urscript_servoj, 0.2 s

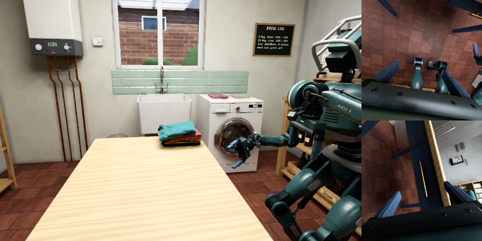R joints -12 19 -8 117 -136 30 -109, 471 -156 750, 84 47 -27, 30 1 95, 110. L joints 86 55 -67 126 101 -102 72, 353 190 934, 0 -8 -100, 0 -100 8, 110. Torso joints 282. Base. Camera 908 847 1230, -15 -95 -26, -99 15 1
servoj([-0.2117, 0.3358, -0.1364, 2.0458, -2.3740, 0.5300, -1.9068]) # right
rq_move(0) # right
servoj([1.4962, 0.9587, -1.1749, 2.1943, 1.7575, -1.7872, 1.2524]) # left
rq_move(0) # left
set_torso([0.282])
set_base([0.000, 0.000, 0.0000])

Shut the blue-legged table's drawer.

servoj([-0.2400, 0.3478, -0.1279, 2.0710, -2.3682, 0.5238, -1.9059]) # right
set_base([0.000, 0.000, 0.0001])
